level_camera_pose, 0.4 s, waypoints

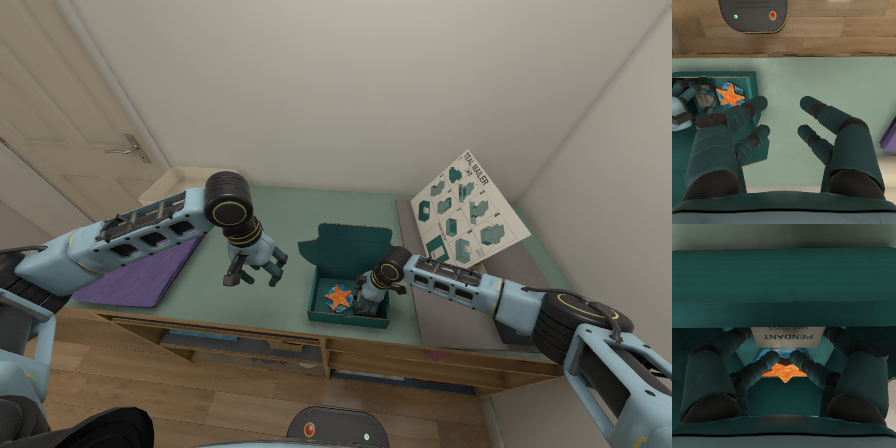R 77 669 308, -31 95 4, -11 0 -99, 64, tips 18 -36 131, 19 44 131, -19 14 127, -19 -13 127. L -164 448 266, 1 100 0, -99 1 12, 33, tips 19 24 131, 19 -25 131, -19 -24 131, -19 24 131. Base. Camera 694, 0 73 68, 100 0 0
R519667327469595504489500401064t500500500i500500500m500500500r500500500 L459612317501600500401501512033t500500500i500500500m500500500r500500500 B500500500

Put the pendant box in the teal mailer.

R519667327469595504489500401073t500494500i500506500m500506501r500494501 L460613320526596510423514563020t500493500i500507500m500507500r500492500
